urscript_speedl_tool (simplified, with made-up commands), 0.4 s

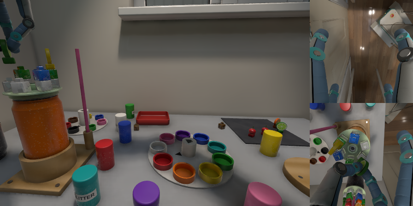R -240 -29 243, 1 100 0, -81 1 -58, 0, tips 0 -6 122, 76 0 121, 0 7 122, -75 0 122. L -406 -107 -40, 0 100 0, 74 0 67, 126, tips 0 73 123, 73 0 123, 0 -73 123, -73 0 123. Base. Head -42 16. Camera 233, 0 28 96, 100 0 0

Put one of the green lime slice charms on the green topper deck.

right: speedl(in_tool([-0.014, 0.018, 0.038, 0.00, -0.01, -0.04]), a=5)
right: rq_move(255)
right: set_thumb([0.000, 0.000, 0.000])
right: set_index([0.000, 0.000, 0.000])
right: set_middle([0.000, 0.000, 0.000])
right: set_ring([0.000, 0.000, 0.000])
left: speedl(in_tool([0.000, 0.000, 0.000, 0.00, 0.00, 0.00]), a=5)
left: rq_move(0)
left: set_thumb([0.000, 0.000, 0.000])
left: set_index([0.000, 0.000, 0.000])
left: set_middle([0.000, 0.000, 0.000])
left: set_ring([0.000, 0.000, 0.000])
set_base([0.000, 0.000, 0.000])
set_head([0.00, 0.00])
